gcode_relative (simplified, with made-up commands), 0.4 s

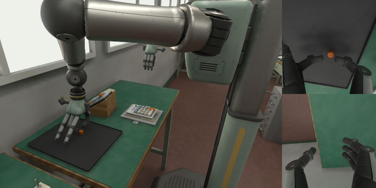R 414 -333 172, 0 0 -100, 1 100 0, 72, tips 0 -45 145, 23 44 147, 0 44 147, -23 44 147. L 512 292 28, 0 9 -100, -1 -100 -9, 25, tips 0 22 129, 23 -101 130, 0 -20 131, -23 -103 129. Base. Camera 51 759 479, 33 -85 -41, -93 -38 3

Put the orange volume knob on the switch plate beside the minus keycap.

T2 G91 G1 X0.7 Y-0.1 Z-13.2 A0.0 B0.0 C0.0 S13.7
T2 M100 (thumb) 0.0 -4.5 -0.6
T2 M100 (middle) 0.0 6.7 0.1
